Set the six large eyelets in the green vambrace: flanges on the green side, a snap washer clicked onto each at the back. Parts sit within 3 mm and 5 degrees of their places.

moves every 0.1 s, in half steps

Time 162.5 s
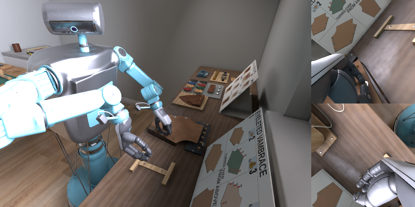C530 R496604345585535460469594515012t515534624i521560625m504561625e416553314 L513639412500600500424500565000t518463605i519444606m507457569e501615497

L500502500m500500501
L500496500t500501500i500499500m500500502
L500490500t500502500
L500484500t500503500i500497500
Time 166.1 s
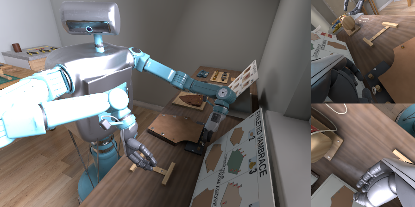C530 R499604335578535448471594519012t515534624i521560625m504561625e416553316 L561632394489599506547500588012t518472606i517434608m507457574e537589468

hold
hold
hold
hold
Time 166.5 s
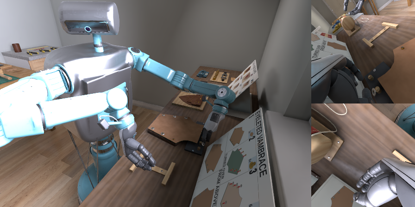C530 R499604335578535449471594519012t515534624i521560625m504561625e416553316 L560632395489599506546500589012t518472606i517434608m507457574e537589468

hold
hold
L500510500
L500520502
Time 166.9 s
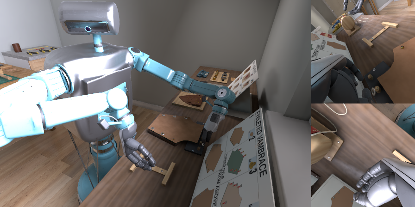C530 R499604335578535449471594519012t515534624i521560625m504561625e416553316 L560633395489599506546500589012t518472606i517434608m507457574e537589468

L500528502
L500532502
L500530500
L500526500
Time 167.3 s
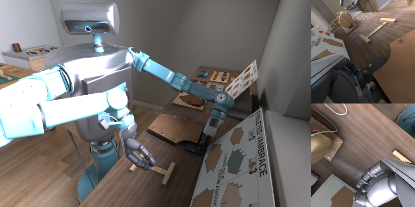C530 R499604335578535449471594519012t515534624i521560625m504561625e416553316 L560639395489599506546500589012t518472606i517434608m507457574e536592468

L502520500
L500514500
L500506500
L500502500
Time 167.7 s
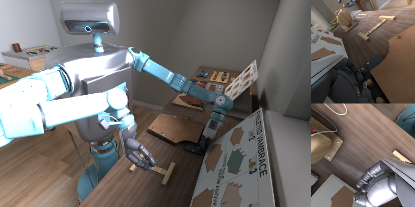C530 R499604335578535449471594519012t515534624i521560625m504561625e416553316 L560642395489599506546500589012t518472606i517434608m507457574e535593467

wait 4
L500498500
hold
hold
hold
L500502498
hold
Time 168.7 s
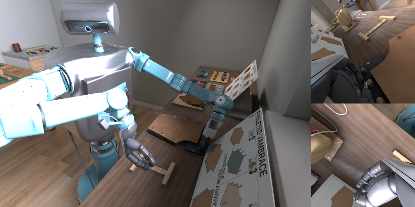C530 R499604335578535449471594519012t515534624i521560625m504561625e416553316 L560641395489599506546500589012t518472606i517434608m507457574e535593467

hold
hold
Lt500495500i501505500
hold
Li501505500
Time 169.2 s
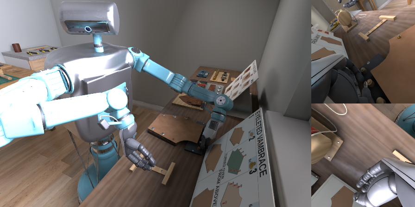C530 R499604335578535449471594519012t515534624i521560625m504561625e416553316 L560642395489599506546500589007t518469606i518437608m507457574e535593467

Li500505500
Lt500499500i500505500
Lt500502499i500501499
Lt500500498i500502498m500500498
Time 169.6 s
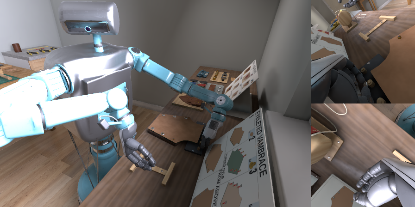C530 R499604335578535449471594519012t515534624i521560625m504561625e416553316 L560641395489599506546500589005t518469607i518441608m507457574e535593467

Lt500498498m500500497
Lt500496499i500503499m500500497
Lm500500497
Li501504499m500500497
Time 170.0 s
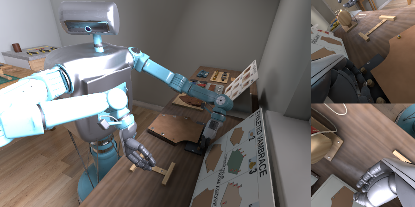C530 R499604335578535449471594519012t515534624i521560625m504561625e416553316 L560641395489599506546500589005t518468606i518440608m507457571e535593467

Lm500500497
Lm500500497
hold
L500498500m500500497
